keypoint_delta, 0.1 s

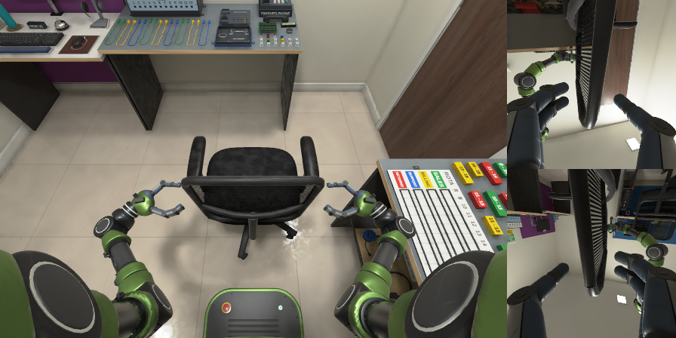R 268 738 360, -98 -1 21, -21 15 -97, 66, tips 0 -42 145, 12 41 147, -12 41 146. L -264 737 362, 98 -3 21, -21 -14 97, 65, tips 0 42 145, 12 -41 147, -12 -41 147. Base. Head 0 57. Camera 1599, 0 84 54, 100 0 0

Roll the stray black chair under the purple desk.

R492501502500498500500496499t500500500i500500500m500500500 L500500500499499504501501495t500500500i500500500m500500500 B500500500 E500500
